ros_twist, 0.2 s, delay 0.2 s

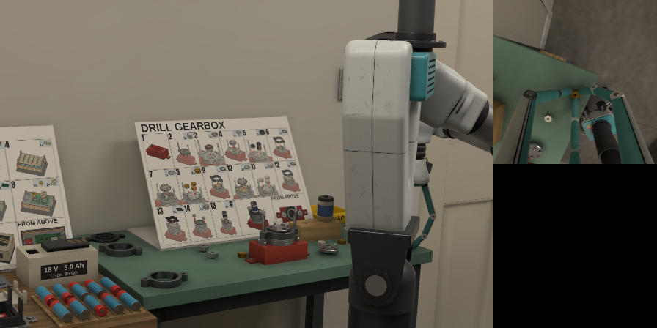R 29 -601 11, 0 0 -100, -64 77 0, 14, tips 0 -12 198, 12 7 199, -12 7 199. Base. Camera -153 1188 500, 30 -94 -18, -95 -31 4

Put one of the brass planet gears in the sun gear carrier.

twist: {linear: {x: 0.028, y: 0.022, z: 0.098}, angular: {x: 0.01, y: 0.00, z: 0.09}}
gripper: {position: 0.000}
thumb: {thumb_x: 0.000, thumb_y: 0.000, thumb_z: 0.000}
index: {index_x: 0.000, index_y: 0.000, index_z: 0.000}
middle: {middle_x: 0.000, middle_y: 0.000, middle_z: 0.000}
cmd_vel: {linear: {x: 0.000, y: 0.000}, angular: {z: 0.00}}
